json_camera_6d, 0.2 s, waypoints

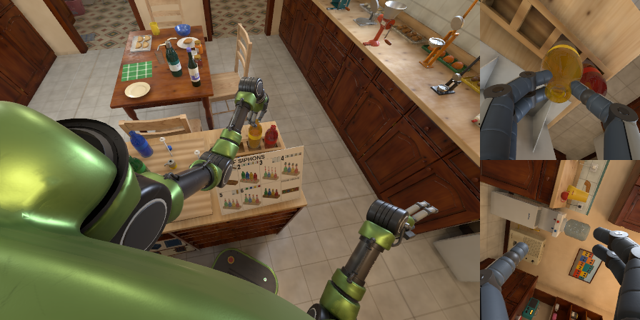R 605 196 624, 94 -8 34, 12 -82 -55, 80, tips 0 -49 146, 12 48 147, -12 48 147. L 82 -190 919, -4 56 82, 70 -57 42, 20, tips 0 19 145, 12 -17 146, -12 -18 146. Base. Camera 934, 0 -53 -85
{"right": {"position": [0.605, 0.196, 0.624], "rotation": [-0.324, -0.560, 0.763, 0.124, -0.824, -0.553], "gripper": 0.080, "thumb": [0.000, -0.049, 0.146], "index": [0.012, 0.048, 0.147], "middle": [-0.012, 0.048, 0.147]}, "left": {"position": [0.082, -0.190, 0.919], "rotation": [-0.709, -0.598, 0.374, 0.704, -0.569, 0.425], "gripper": 0.020, "thumb": [0.000, 0.019, 0.145], "index": [0.012, -0.017, 0.146], "middle": [-0.012, -0.018, 0.146]}, "base": [0.000, 0.000, 0.000]}

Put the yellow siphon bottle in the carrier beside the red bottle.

{"right": {"position": [0.605, 0.196, 0.624], "rotation": [-0.329, -0.568, 0.754, 0.123, -0.818, -0.563], "gripper": 0.080, "thumb": [0.000, -0.047, 0.146], "index": [0.012, 0.049, 0.147], "middle": [-0.012, 0.049, 0.147]}, "left": {"position": [0.082, -0.188, 0.923], "rotation": [-0.714, -0.594, 0.371, 0.699, -0.575, 0.426], "gripper": 0.006, "thumb": [0.000, -0.005, 0.134], "index": [0.012, 0.000, 0.139], "middle": [-0.012, 0.003, 0.137]}, "base": [0.000, 0.000, -0.001]}
